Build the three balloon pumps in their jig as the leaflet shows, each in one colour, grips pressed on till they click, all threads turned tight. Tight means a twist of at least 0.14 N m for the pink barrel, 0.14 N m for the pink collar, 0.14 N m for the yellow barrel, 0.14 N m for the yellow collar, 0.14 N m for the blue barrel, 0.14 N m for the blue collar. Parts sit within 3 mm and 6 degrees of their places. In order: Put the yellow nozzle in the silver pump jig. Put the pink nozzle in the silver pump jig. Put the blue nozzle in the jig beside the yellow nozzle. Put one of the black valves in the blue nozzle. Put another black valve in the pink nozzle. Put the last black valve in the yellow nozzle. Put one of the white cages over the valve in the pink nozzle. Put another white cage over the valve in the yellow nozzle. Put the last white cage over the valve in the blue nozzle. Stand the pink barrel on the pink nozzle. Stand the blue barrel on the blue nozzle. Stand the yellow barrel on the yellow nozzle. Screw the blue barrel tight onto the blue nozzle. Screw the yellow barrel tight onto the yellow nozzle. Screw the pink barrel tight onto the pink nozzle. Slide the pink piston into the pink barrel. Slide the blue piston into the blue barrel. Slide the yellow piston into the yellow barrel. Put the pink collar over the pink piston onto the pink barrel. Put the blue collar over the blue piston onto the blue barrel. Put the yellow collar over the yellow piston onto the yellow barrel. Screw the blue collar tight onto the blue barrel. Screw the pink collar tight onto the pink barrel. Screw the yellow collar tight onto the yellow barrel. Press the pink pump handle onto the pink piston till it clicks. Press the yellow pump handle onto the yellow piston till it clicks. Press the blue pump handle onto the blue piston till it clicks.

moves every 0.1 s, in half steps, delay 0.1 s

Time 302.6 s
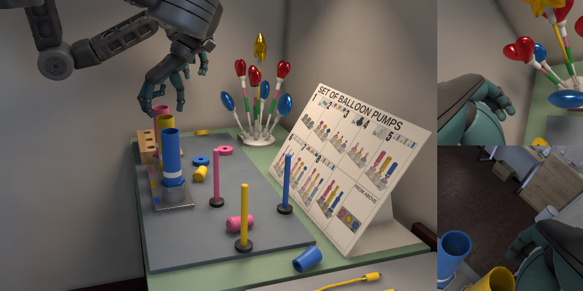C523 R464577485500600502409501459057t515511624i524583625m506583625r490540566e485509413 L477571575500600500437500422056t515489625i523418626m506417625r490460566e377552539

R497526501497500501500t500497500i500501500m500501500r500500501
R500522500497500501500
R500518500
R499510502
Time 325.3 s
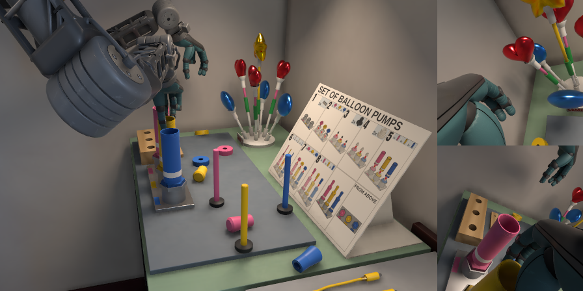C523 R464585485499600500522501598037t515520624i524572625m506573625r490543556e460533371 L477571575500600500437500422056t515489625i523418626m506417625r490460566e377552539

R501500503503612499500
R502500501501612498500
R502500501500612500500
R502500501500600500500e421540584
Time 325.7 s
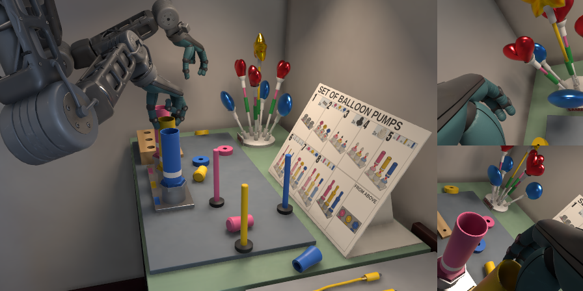C523 R464586485499600501583501555037t515520624i524572625m506573625r490543556e439547378 L477571575500600500437500422056t515489625i523418626m506417625r490460566e377552539

R502500501501582498500e451524574
R503500499499552497500e481510549
R500500500499524497500
hold
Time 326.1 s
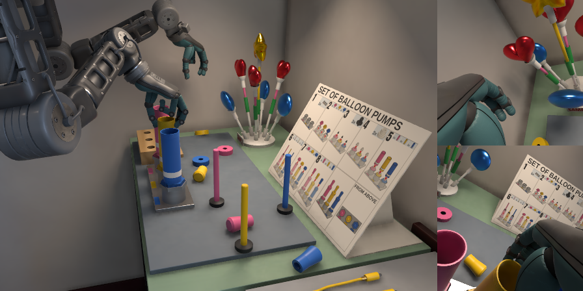C523 R464586485499600501600501509037t515520624i524572625m506573625r490543556e428553392 L477571575500600500437500422056t515489625i523418626m506417625r490460566e377552539

hold
R502500501
Rt502513498i499493499m500493498
R502500501498498499500t500503500i500498500m500498500
R502498501498492499500t500498500i500502500m500502500
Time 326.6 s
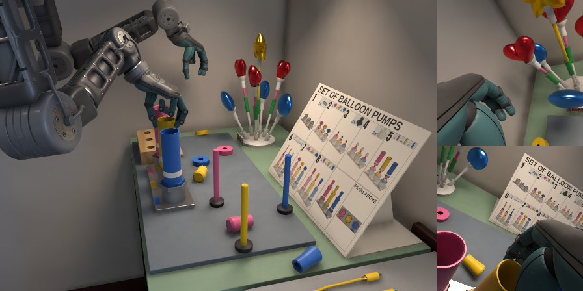C523 R464586485500600501600500509039t515519624i524573626m506573626r490543556e428553393 L477571575500600500437500422056t515489625i523418626m506417625r490460566e377552539

R502498501501478498500t500497500i500504500m500504500
R501500498501458498500t500494500i500507500m500507500r500500501
R499502497499430497500t500493500i500507500m500507500r500498505e555476433
R500502500498406499500t500496500r500497506
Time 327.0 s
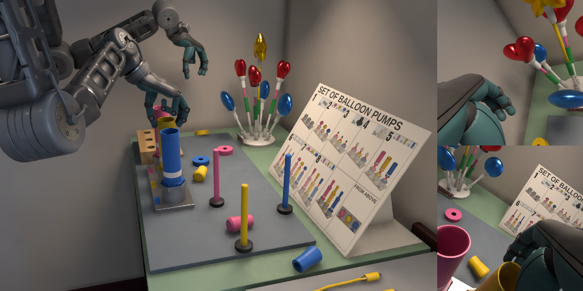C523 R464586485500600500596500529049t515514624i524578626m506579626r490543557e431552389 L477571575500600500437500422056t515489625i523418626m506417625r490460566e377552539

R502500501500394500500t500499500i499502500m500502500r500498506
R500500500500392500500r500500505
R498498499500392500500r500500504
R500500500500392500500e603422470
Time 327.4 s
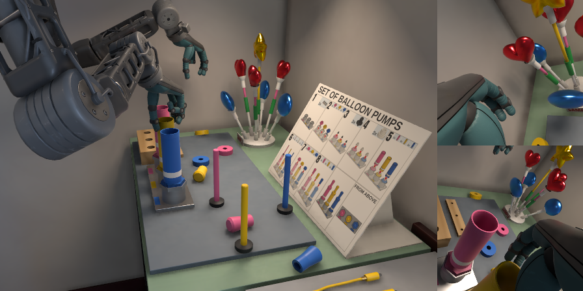C523 R464586485500600499544501590055t515512624i524581626m506582626r490540565e451540373 L477571575500600500437500422056t515489625i523418626m506417625r490460566e377552539

R502498501500394500500
R503500499500396500500
R500500500499396502500e575442532
R502500501499396502500
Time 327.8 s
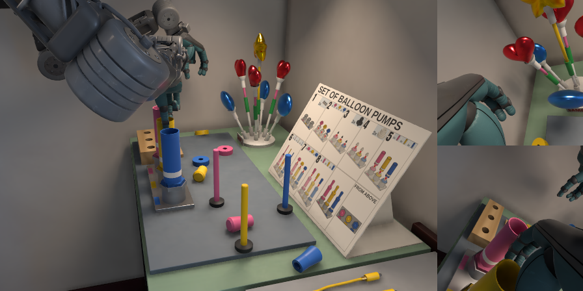C523 R465585485501600500482501598055t515512624i523581626m506582626r490540566e466528372 L477571575500600500437500422056t515489625i523418626m506417625r490460566e377552539

R501498503499396502500
R499498502499394502500
R497498501499390502500
R497498501497392501500
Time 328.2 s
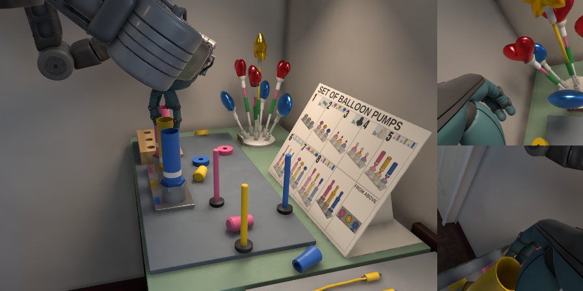C523 R465585485500600500421500561055t515512624i523581626m506582626r490540566e477521384 L477571575500600500437500422056t515489625i523418626m506417625r490460566e377552539

R497498501498408499500
R497500501498428499500
R498500499497458501500
R500500500
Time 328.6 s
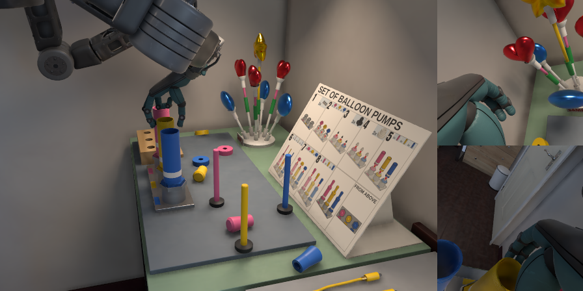C523 R465585485500600500400500507055t515512624i523581626m506582626r490540566e480519401 L477571575500600500437500422056t515489625i523418626m506417625r490460566e377552539

hold
R500500500500500500500
hold
Rt500505500i500495500m500494500
hold
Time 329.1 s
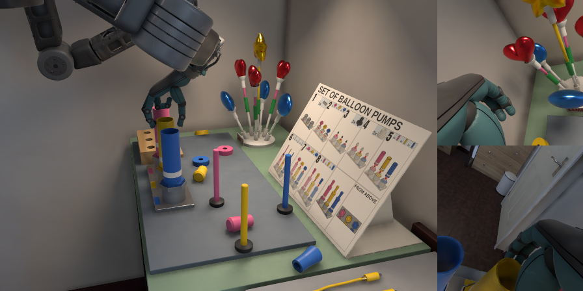C523 R465584485499600499400499504052t515513624i523580626m506581626r490540566e480518403 L477571575500600500437500422056t515489625i523418626m506417625r490460566e377552539

Rt500505500i500495500m500494500
Rt500504500i500495500m500494500
Rt500504500i500495500m500494500
Rt500504500i500494500m500494500
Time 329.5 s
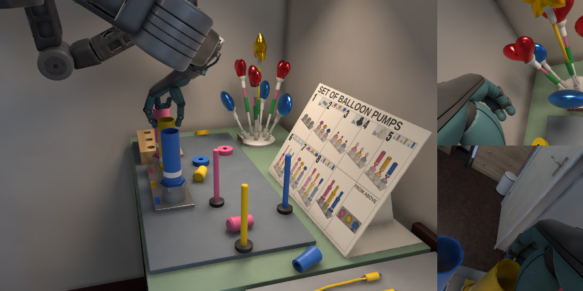C523 R465584485499600499400499504041t515518624i524575626m506574626r490540566e480518403 L477571575500600500437500422056t515489625i523418626m506417625r490460566e377552539

Ri500498500m500498499
Rt501512498i500496499m500496498r500500498
Rt501520496i499493498m500493497r500500497
Rt502520496i499491498m500491497r500500497
R500500500500510500500t501520496i499489498m500489497r500500497
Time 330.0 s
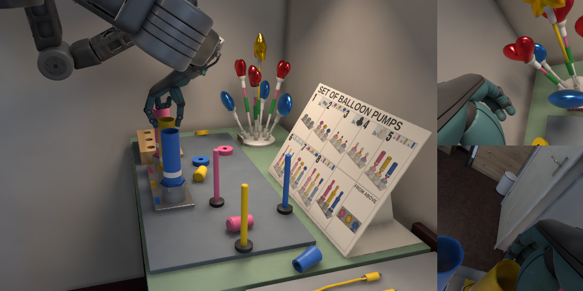C523 R465584485499600499400499504038t515519624i524573625m506572625r490540564e480518403 L477571575500600500437500422056t515489625i523418626m506417625r490460566e377552539

R500500500500528500500r500500497
R501500498500554500500r500500497
R501502498500580500500t502520496r500500497
R501502498502596501500e483512412
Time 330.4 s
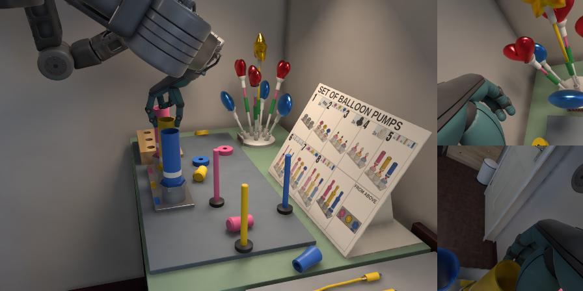C523 R465585485500600499407500537038t514519624i524573625m507572625r490540559e479520394 L477571575500600500437500422056t515489625i523418626m506417625r490460566e377552539

R500502500502602501500t503520496r500501498
R500502500502594501500
R500502500502578501500
R500502500502552501500r500501499
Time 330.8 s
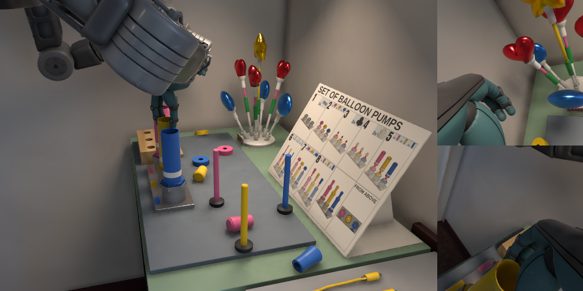C523 R465585485500600499448500586038t515519624i524573625m507571625r490541557e474522379 L477571575500600500437500422056t515489625i523418626m506417625r490460566e377553539

R500500500502526501500
hold
Rr500501499
hold
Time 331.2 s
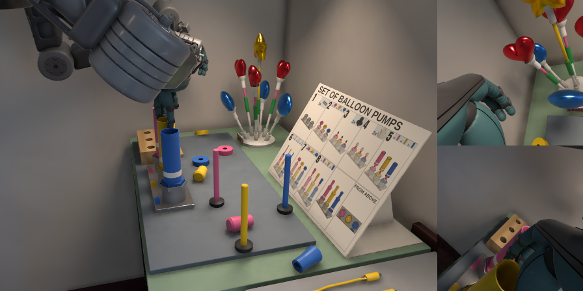C523 R465585485499600500458500591038t515519624i524573625m507571626r490543556e473523377 L477571575500600500437500422056t515489625i523418626m506417625r490460566e377553539

R499502502500502500500
R499502502500516500500
R500502500502530501500
R500500500502538501500
R500500500502540501500
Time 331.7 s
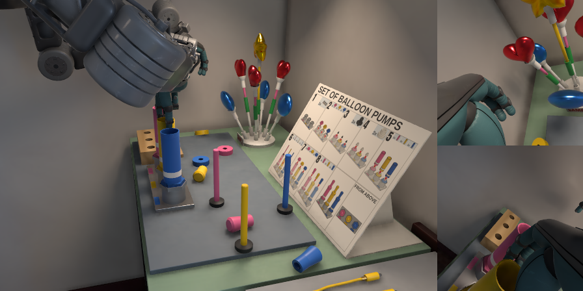C523 R465585485499600500471500596038t515519624i524572625m507571626r490543556e472524375 L477571575500600500437500422056t515489625i523418626m506417625r490460566e377552539

R499500502502540501500
R500500500502540501500t504520496m499490497
R500500500502540501500
R501500503503540499500
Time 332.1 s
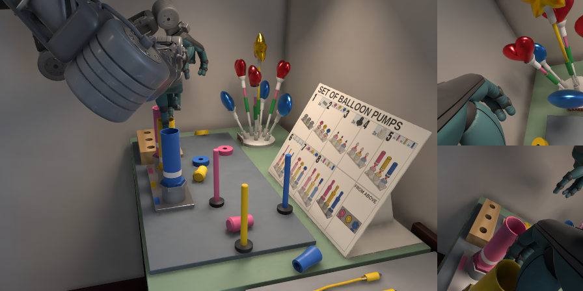C523 R465585485499600500502500600038t515519624i524572626m506571626r490543556e465529371 L477571575500600500437500422056t515489625i523418626m506417625r490460566e377553539

R501500503501540498500e469524496
R499500502500540500500
R500500500502540501500
R500502500502540501500
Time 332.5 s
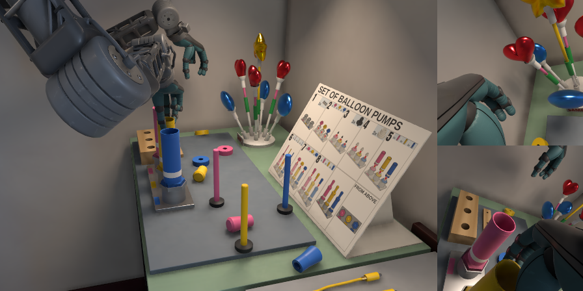C523 R465585485499600500526501597037t513519624i525572626m506571626r490543556e460533371 L477571575500600500437500422056t515489625i523418626m506417625r490460566e377552539

R500502500501540498500
R499502502501540498500t508520496i497490498
R499502502500532500500
R500500500500490500500
